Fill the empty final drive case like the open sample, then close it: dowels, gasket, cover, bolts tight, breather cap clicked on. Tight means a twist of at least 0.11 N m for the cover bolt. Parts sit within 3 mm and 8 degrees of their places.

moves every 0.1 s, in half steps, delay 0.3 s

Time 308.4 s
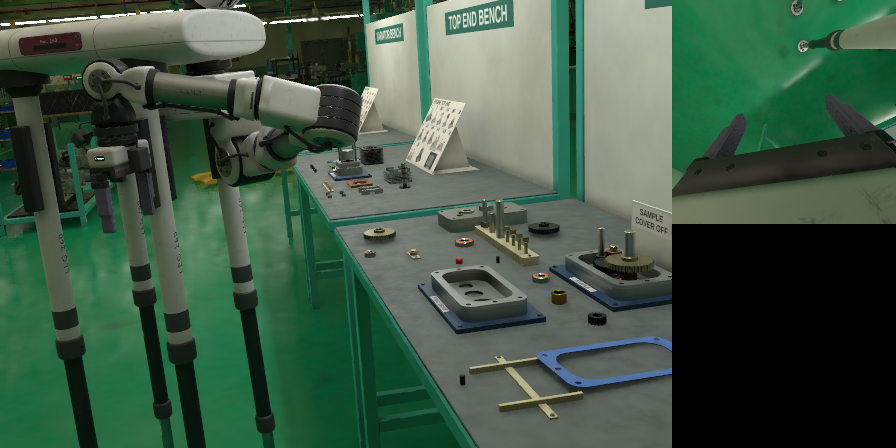C514 R407562536500600500525500597110e494526542

hold
hold
hold
hold
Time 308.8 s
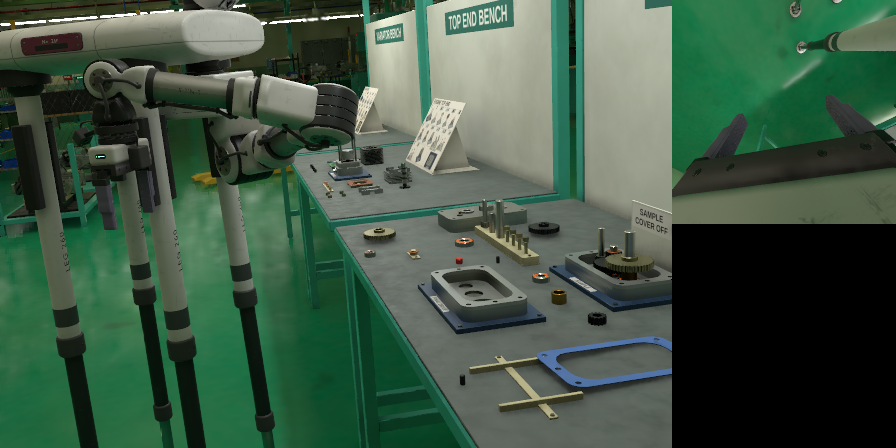C514 R406562538500600500525500597110e494526543

B502499500
B510495500
B520491500
B524490500
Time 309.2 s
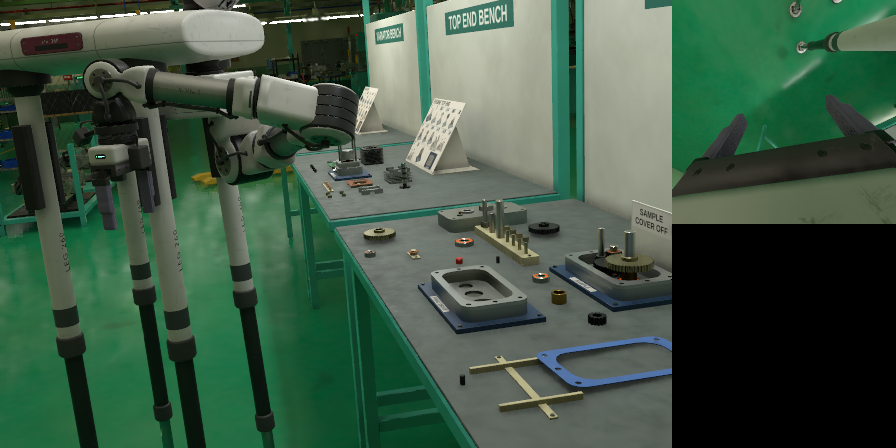C514 R406562538500600500525500597110e494526543

B517493500
hold
hold
hold
